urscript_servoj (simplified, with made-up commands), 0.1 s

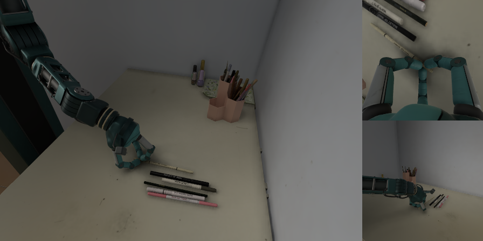R joints 30 -1 77 61 -29 109, 479 -141 3, 41 -1 -91, -91 3 -41, 7, tips 0 -10 135, 11 7 137, -11 6 137. Torso joints 737. Camera 653 -484 479, -13 76 -64, 98 21 5
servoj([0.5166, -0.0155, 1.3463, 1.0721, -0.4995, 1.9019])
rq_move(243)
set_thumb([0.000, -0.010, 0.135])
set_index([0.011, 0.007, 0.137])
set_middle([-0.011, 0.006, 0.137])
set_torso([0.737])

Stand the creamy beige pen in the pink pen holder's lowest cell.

servoj([0.5186, -0.0186, 1.3556, 1.0596, -0.5059, 1.9153])
rq_move(255)
set_thumb([0.000, -0.007, 0.132])
set_index([0.002, 0.001, 0.130])
set_middle([-0.001, 0.001, 0.130])
